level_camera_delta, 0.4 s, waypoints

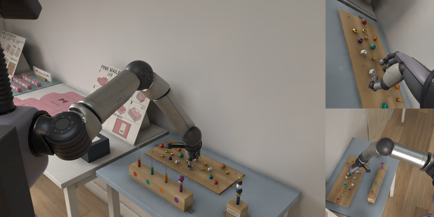R 101 736 1102, 0 100 0, 23 0 97, 22, tips 14 16 90, 13 63 92, 5 37 62, -8 34 55. Base. Camera 764, -1 41 91, 100 1 0

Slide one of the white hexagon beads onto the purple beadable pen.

R501526499500500500492t501504500i501493500m500500500r500500499 B500500500
